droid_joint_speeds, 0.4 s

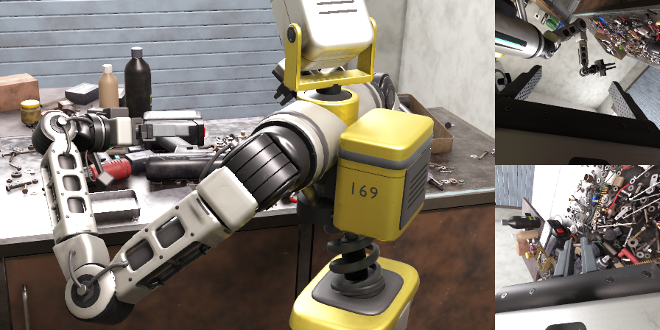R joints -6 46 39 130 -149 98 92, 372 -515 1058, 59 -44 -67, -76 -4 -65, 12. L joints 40 30 -22 109 -53 89 -27, 330 57 1149, -45 -88 -17, 86 -36 -37, 110. Torso joints 442. Camera -402 1095 1619, 44 -81 -39, -87 -48 3

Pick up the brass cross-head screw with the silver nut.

[-0.29, 0.26, -0.06, -0.12, 0.24, 0.08, 0.88, 0.89, 0.00, 0.00, 0.00, 0.00, 0.00, 0.00, 0.00, 0.00, 0.001]
